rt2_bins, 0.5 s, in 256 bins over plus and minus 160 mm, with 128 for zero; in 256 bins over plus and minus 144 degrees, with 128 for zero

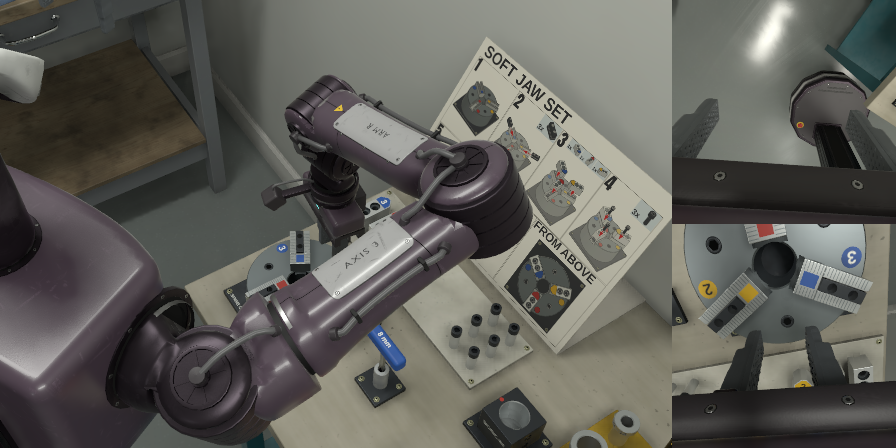R 462 -120 989, -1 0 -100, 56 83 -1, 36. L 496 346 1213, 0 0 -100, 0 -100 0, 110. Base. Camera -191 -500 1973, 55 31 -78, 51 -86 1

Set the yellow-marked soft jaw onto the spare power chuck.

0 216 81 91 128 128 121 172 128 128 128 128 128 128 0 128 128 128
